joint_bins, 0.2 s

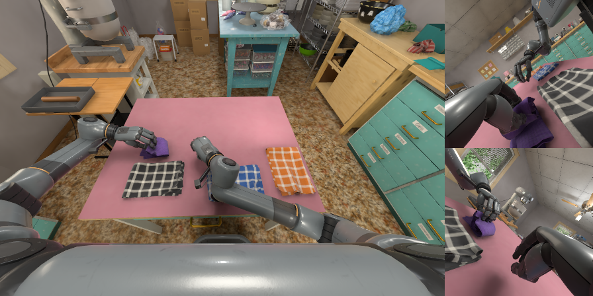R joints 16 24 -63 113 -28 -47 57, 476 104 181, 44 27 -85, 72 46 52, 6, tips 17 35 123, 25 59 125, 6 58 125, -14 59 121. L joints 27 62 -44 56 -34 86 65, 511 319 164, 1 -52 -85, -4 85 -52, 8, tips 18 -38 123, 25 -62 125, 6 -62 125, -14 -60 121. Torso joints 635. Base. Head 0 54. Camera 123 0 695, 58 0 -81, 0 -100 0

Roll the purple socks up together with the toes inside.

128 128 128 128 128 128 128 17 128 128 128 128 128 128 128 128 128 128 128 128 128 139 127 143 118 115 137 58 128 133 128 128 125 128 128 125 128 128 126 128 128 128 128 128 128 128
